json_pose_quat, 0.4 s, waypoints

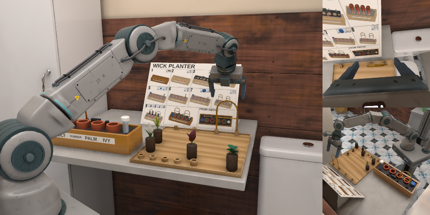R 831 -63 173, 47 19 -86, 37 -93 0, 104. Camera -190 -641 427, 72 65 -25, 67 -75 -2
{"arm": {"position": [0.831, -0.063, 0.173], "rotation": [0.051, -0.948, -0.180, -0.256], "gripper": 0.104}}

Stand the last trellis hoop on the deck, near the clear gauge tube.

{"arm": {"position": [0.831, -0.063, 0.091], "rotation": [0.049, -0.948, -0.181, -0.257]}}
